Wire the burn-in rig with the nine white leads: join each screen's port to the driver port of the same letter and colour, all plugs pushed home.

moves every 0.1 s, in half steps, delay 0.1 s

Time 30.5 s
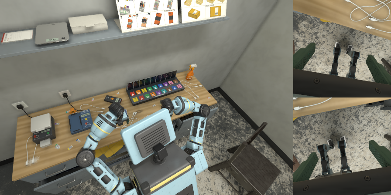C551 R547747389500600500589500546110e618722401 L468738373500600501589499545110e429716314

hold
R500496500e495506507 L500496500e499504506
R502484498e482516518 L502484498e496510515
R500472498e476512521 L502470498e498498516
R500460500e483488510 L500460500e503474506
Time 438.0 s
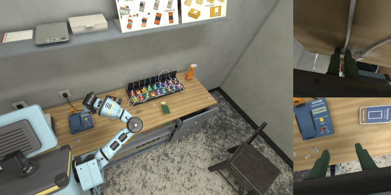C551 R420734398489597524591500540055e495708360 L294805325526572435593500537010e249732299

L500440502505504495500
L501414506513510490500
L499396508518516486500
L498384512526522479500e485448464
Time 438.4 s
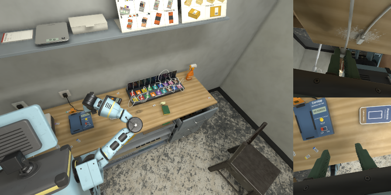C551 R420734398489596524591500540055e495708360 L294792326526574438594495533010e247725295

L498380516531526476500e487450463
L498378518535530475500e492452465
L498380516537532475500e494456467
L498376518539534477500
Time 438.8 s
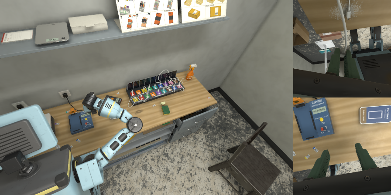C551 R420734398489597524591500540055e495708361 L294766329529583451596473511010e244714287

L498378518538534479500
L496380519538536481500
L495378521540536483500e506462487
L495380521541536487500e511456493
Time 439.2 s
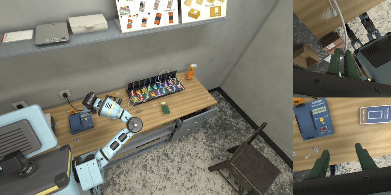C551 R420734398489597524591500540055e495708360 L293738333532590469588460475010e244707282

L495380523541538489500e514460500
L493378525543538489500e517460506
L493382525541538491500
L496384529542538495500
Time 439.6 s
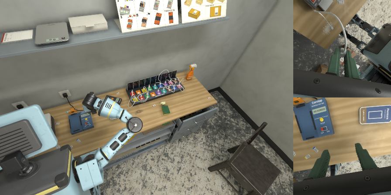C551 R420734398489596524591500540055e495708360 L292711338535593489572465440010e247697282

L498390536540536497500
L506404550536532500500e540454533
L514420565532526500500e547452538
L519442572526520501500e550462546
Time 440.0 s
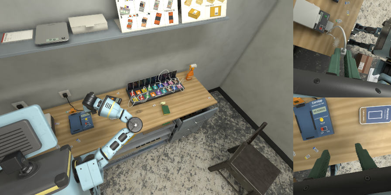C551 R420734398489596524591500540055e495708361 L292687346538592506551485415010e254688288

L521462572518514502500e550472548
L517478558512508501500e541482539
L511486539508506501500e529488525
L504494520
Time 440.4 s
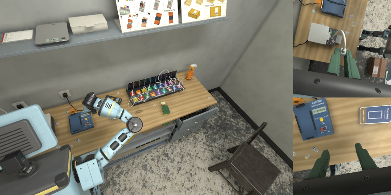C551 R420734398489597524591500540055e495708360 L296677360539591515540498409010e265681297

L501498506502500500500
hold
hold
hold
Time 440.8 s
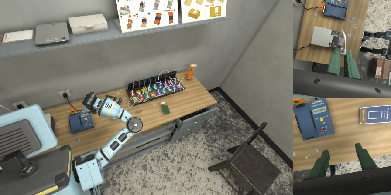C551 R420734398489596524591500540055e495708360 L297677363539591517539500408010e266681299

hold
hold
hold
B500499500
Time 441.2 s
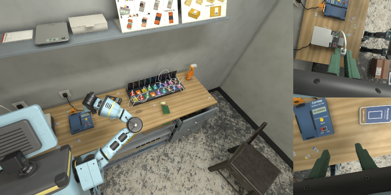C551 R420734398489596524591500540055e495708360 L297677363539591517539500408010e266681299

B500498500
L502500500 B500496500
B500494500
B500492500
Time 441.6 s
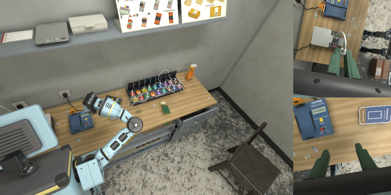C551 R421734398489596524591500540055e495708361 L297677363539591517539500408010e267681299

B500490500
B500489500
B500487500
B500485500
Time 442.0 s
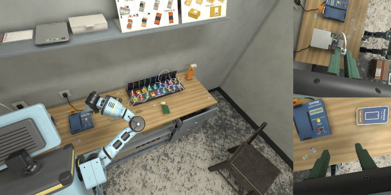C551 R425734400489596524591500540055e499708362 L301677365539591517539500408010e271681301

B500484500
B500482500
B500481500
B500479500
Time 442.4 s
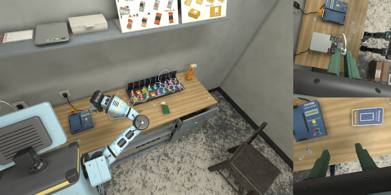C551 R431734402489596524591500540055e506708365 L308677367539591517539500408010e277681304

B501477500
B501476500
B500475500
B500474500
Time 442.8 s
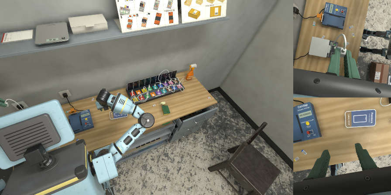C551 R440734406489596524591500540055e515708369 L317677371539591517539500408010e286681308

B500472500
B500470500
B500469500
B500469501
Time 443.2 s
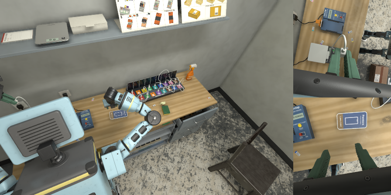C551 R451734411489596524591500540055e526708374 L328677376539591517539500408010e298681313

B500468501
B500466500
B500465500
B501464500
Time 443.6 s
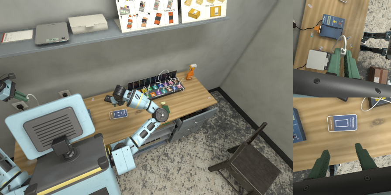C551 R464734417489596524591500541055e539708380 L341677382539591517539500408010e311681318

B501463500
B500463500
B500462500
B500462500
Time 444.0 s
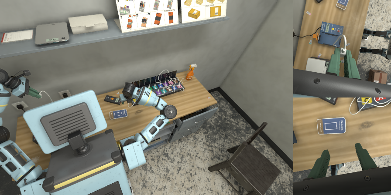C551 R479734424489597524591500541055e554708387 L356677389539591517539500408010e325681325

B500461500
B500461500
B500460500
B501460500
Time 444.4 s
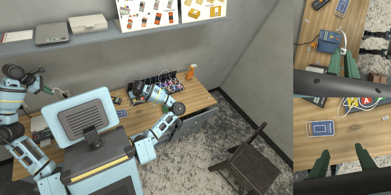C551 R495734431489597524591500541055e569708394 L371677395539591517539500408010e341681332

B501459500
B500459500
B500460500
B500460500
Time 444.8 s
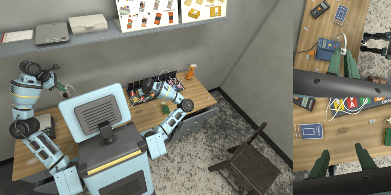C551 R511734438489597524591500541055e586708401 L388677403539591517539500408010e357681339

B500460501
B500460501
B501460500
B501460500
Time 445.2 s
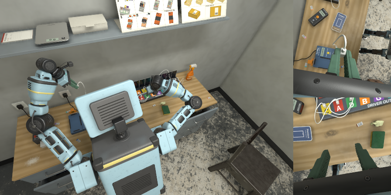C551 R527734445489597524591500541055e602708408 L404677410539591517539500408010e374681346

B500461500
B500461500
B500462500
B500462500
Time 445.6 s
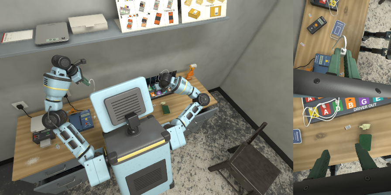C551 R543734452489597524591500541055e617708415 L420677417539591517539500408010e389681353

B500463500
B500464500
B500465500
B501466500
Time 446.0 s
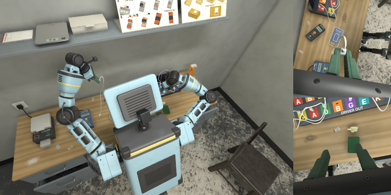C551 R558734459489597524591500541055e632708422 L435677423539591517539500408010e405681360

B501467500
B500468500
B500469500
B500470500
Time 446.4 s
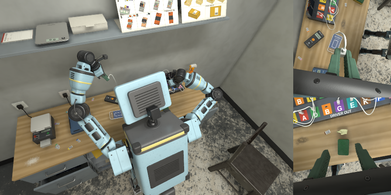C551 R571734465489597524591500541055e646708428 L448677430539591517539500408010e418681366

B500471500
B500472500
B500474501
B500476501
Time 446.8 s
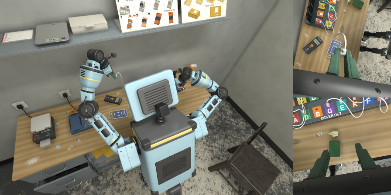C551 R583734470489597524591500541055e658708433 L460677435539591517539500408010e430681371

B500477500
B500478500
B500480500
B501482500
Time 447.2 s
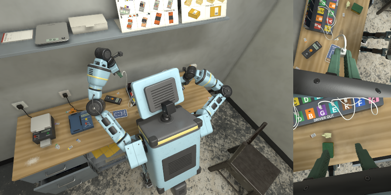C551 R592734474489596524591500541055e667708437 L469677439539591517540500408010e439681375

B501483500
B500484500
B500486500
B500488500
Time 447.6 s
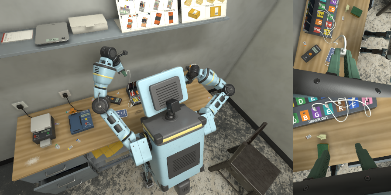C551 R599734478489597524591500541055e674708441 L476677442539591517540500408010e446681378

B500490500
B500492500
B500494500
B500495500
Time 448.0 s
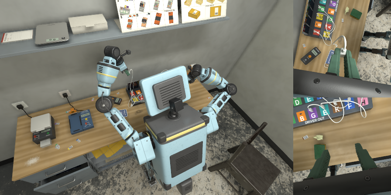C551 R603734479489597524591500541055e678708442 L480677444539591517540500408010e450681380

B500496500
hold
hold
hold
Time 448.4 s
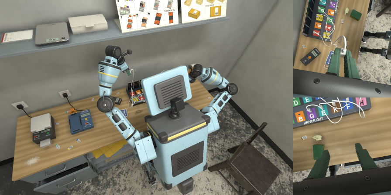C551 R605734480489596524591500541055e680708443 L482677444539591517540500408010e452681381

hold
L500500500
hold
hold
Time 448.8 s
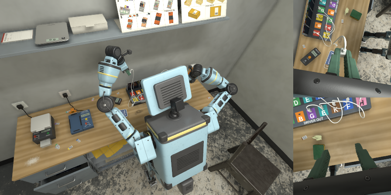C551 R605734480489596524591500541055e680708443 L482677444539591517540500408010e452681380

hold
R491502493500498500500 L503500492
R478506485500494502503 L508500483
R461510475500490502500 L515500472
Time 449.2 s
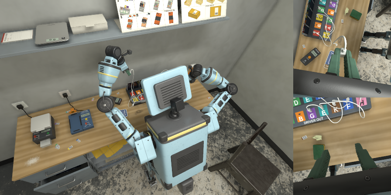C551 R604734479489597524591500541055e679708443 L482677444539591517540500408010e451681380

R445514465502488504500e476498521 L518500464
R430520454503484506500 L519500459
R421522447503480506504 L519500461
R414522444503478506500 L516500470
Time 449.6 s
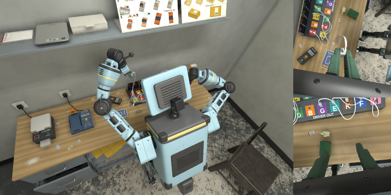C551 R593737472484596524587502550058e675707447 L486677436539591517540500408010e447682376

R414524444503480506503 L509500479
R414524444503480506500e439476532 L505500489
R414522444505480507500e431478531
R414524444505480507500e427482531
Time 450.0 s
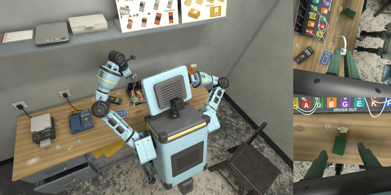C551 R574743460477594523578504563065e663703455 L488677431539591517540500408010e445683373

R414524442505478507504e419482528
R414522444505480505500e410480525
R414524444505480505500e404486522
R414524444507480507500e403490518
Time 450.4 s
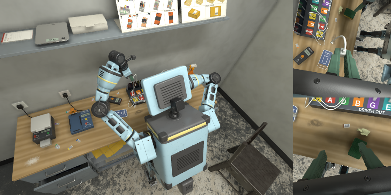C551 R555748448469592523567504574069e644698462 L488677431539591517540500408010e445683373

R416524442507480507505e401494512
R416522442507480507500e398496505
R417522446507480507500e401498498
R428518453507484505500
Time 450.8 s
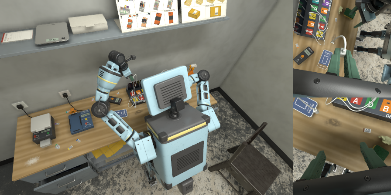C551 R536753436461589523555502584074e622697465 L488677431539591517540500408010e445683373

R441516461505486505500
R458512471504490503500
R474508483502494502503
R487504492
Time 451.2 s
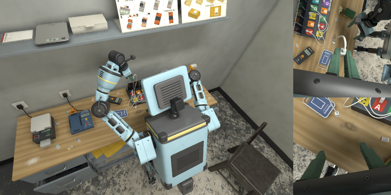C551 R522757427456587522546500589074e606697463 L488677431539591517540500408010e445683373

R496502497500498502500
R500498500
hold
hold
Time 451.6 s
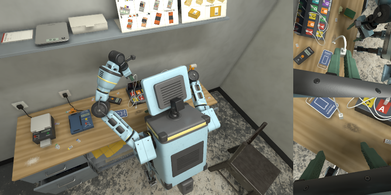C551 R520757426455587522544500590077e604697463 L488677431539591517540500408010e445683373

hold
hold
hold
hold
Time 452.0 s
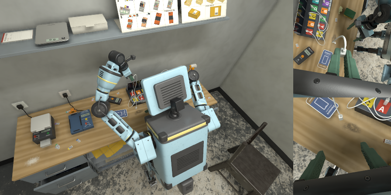C551 R521757426455587522544500590077e604697463 L488677431539591517540500408010e445683373

hold
hold
hold
hold
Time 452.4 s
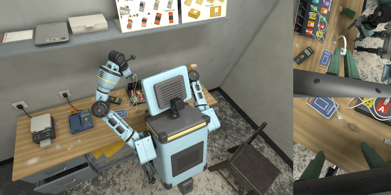C551 R521757426455587522544500590077e604697463 L488677431539591517540500408010e445683373

hold
hold
hold
hold
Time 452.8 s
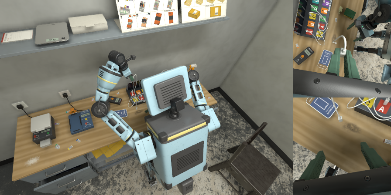C551 R521757426455587522544500590077e604697463 L488677431539591517540500408010e445683373

hold
hold
hold
hold
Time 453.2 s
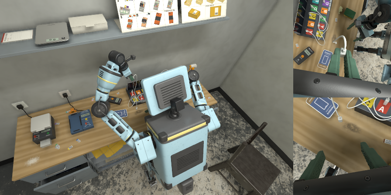C551 R521757426455587522544500590077e604697463 L488677431539591517540500408010e445683373

hold
R493510505502502502497
R481522508502504504500
R467540514503508508500
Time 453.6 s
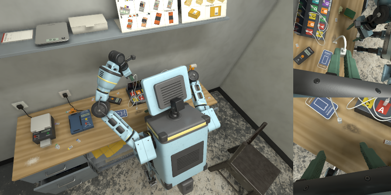C551 R519759426455586523545500589074e603698463 L488677431539591517540500408010e445683373

R458552519503510512495
R452558522503510512500e464542502
R454556522503508512500e466542500
R466542516503506510500e476530499
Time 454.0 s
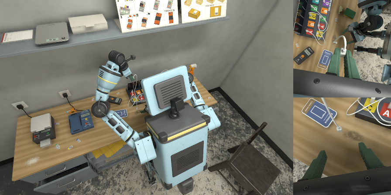C551 R510770431450582528551501586069e596705464 L488677431539591517540500408010e445683373

R477528509503506508500
R488514503
hold
hold
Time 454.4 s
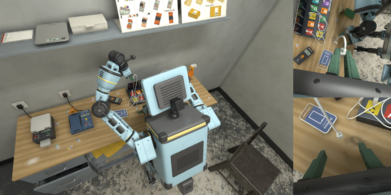C551 R506775433447579532554502584069e592711464 L488677431539591517540500408010e445683373

hold
hold
hold
R496504502498498500493
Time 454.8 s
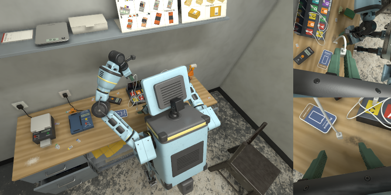C551 R506775433447579532554502584069e592711464 L488677431539591517540500408010e445683373

R489508505498498502479
R481516508500498504500
R475520511500498504488
R473518511
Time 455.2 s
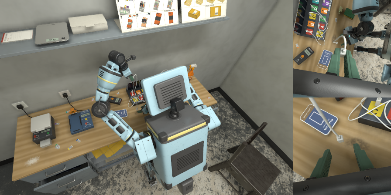C551 R503778434445578530552503585041e591713464 L488677431539591517540500408010e445683373

R475512511500498502492
R479506511
R481504512500500500497
R487502510
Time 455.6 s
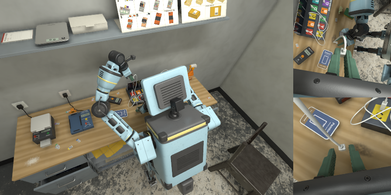C551 R498780437444577530551504586026e589716464 L488677431539591517540500408010e445683373

R491500505
hold
hold
R500500500500500500492
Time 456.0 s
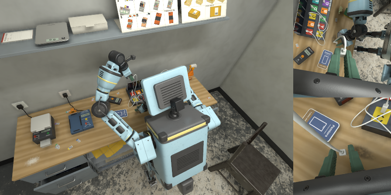C551 R496780438444578530552504586026e588716463 L488677431539591517540500408010e445683373

hold
R500500500500500500482
hold
hold
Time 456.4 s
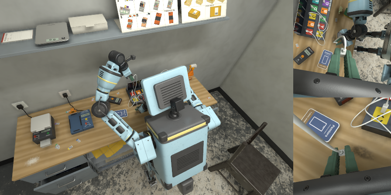C551 R496780438444578530552504586013e588716463 L488677431539591517540500408010e445683373

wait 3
R503498512498502500500 L499504506
R507494525498504498500e513490504 L499508512e500498502
R509490543498508496500e519484506 L501516522e501500506
R514488561498514496500e527486509 L500522530
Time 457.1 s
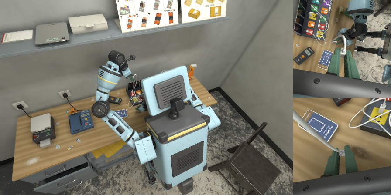C551 R497780440445578530553505585013e590716464 L488678433539591517540500408010e445683374

R520486578498518496500e536488512 L497530543
R524480592497520494500e540484511 L496534549500498500500
R524478596495520495500e535488510 L498536551
R522480596498522496500e531490506 L498534549
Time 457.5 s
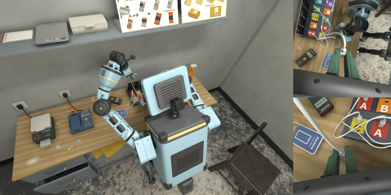C551 R501776457452581535563504577013e597713466 L488684441539591517540500408010e446685378

R518484597500522496500e521496507 L498536549
R512484597500522496500e510498503 L498534549
R502490596497522494500e494500499 L496536549
R490496594500522496500e477506495 L496534549
